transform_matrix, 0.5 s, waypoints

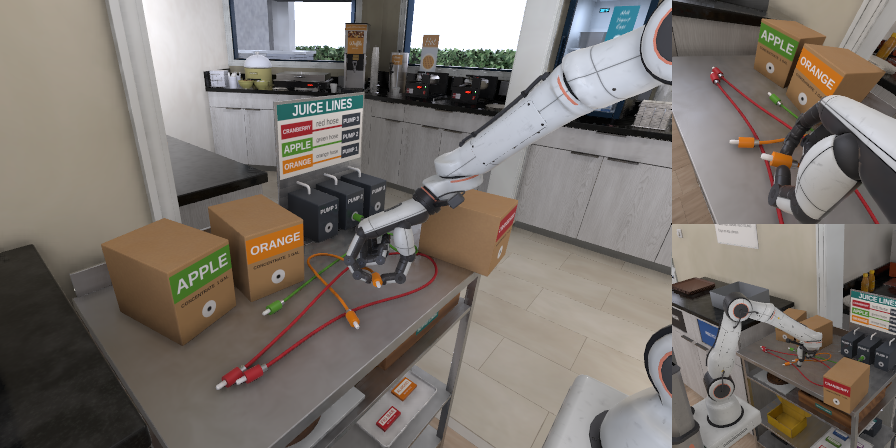R 558 -17 47, -12 28 -95, 83 56 6, 2, tips 24 49 153, 28 83 156, 9 61 91, -14 58 82, -30 58 74. Base. Camera 172 521 504, 62 -66 -44, -72 -69 2
matrix: -0.546 0.829 -0.121 0.558 0.783 0.556 0.278 -0.017 0.298 0.057 -0.953 0.047; gripper: 0.002; thumb: 0.024 0.049 0.153; index: 0.028 0.083 0.156; middle: 0.009 0.061 0.091; ring: -0.014 0.058 0.082; little: -0.030 0.058 0.074
base: 0.000 0.000 0.000

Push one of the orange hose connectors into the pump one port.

matrix: 0.057 0.989 0.133 0.612 0.958 -0.092 0.272 -0.058 0.281 0.112 -0.953 0.061; gripper: 0.000; thumb: 0.028 0.070 0.143; index: 0.030 0.061 0.143; middle: 0.009 0.064 0.089; ring: -0.014 0.060 0.080; little: -0.030 0.058 0.073
